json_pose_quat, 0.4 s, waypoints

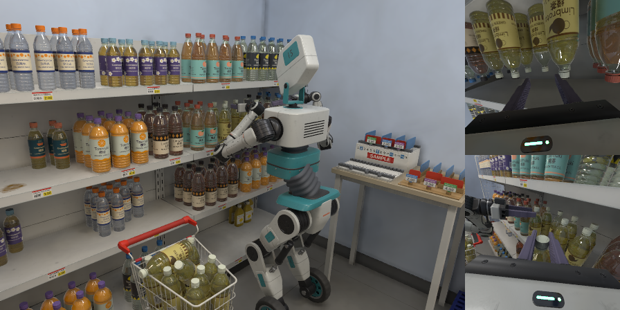R 397 -245 1155, 65 73 -19, 75 -67 -1, 30. L 502 -35 1143, 94 -34 -7, 34 94 -2, 66. Base. Camera -948 1375 1423, 70 -66 -28, -68 -73 3
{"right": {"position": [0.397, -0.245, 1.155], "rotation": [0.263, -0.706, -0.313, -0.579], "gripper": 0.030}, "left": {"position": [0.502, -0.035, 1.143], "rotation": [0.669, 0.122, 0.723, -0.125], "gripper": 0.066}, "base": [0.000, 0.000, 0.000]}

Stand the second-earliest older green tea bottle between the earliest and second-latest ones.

{"right": {"position": [0.396, -0.245, 1.157], "gripper": 0.000}, "left": {"position": [0.631, -0.089, 1.142], "rotation": [0.667, -0.001, 0.745, 0.002]}}
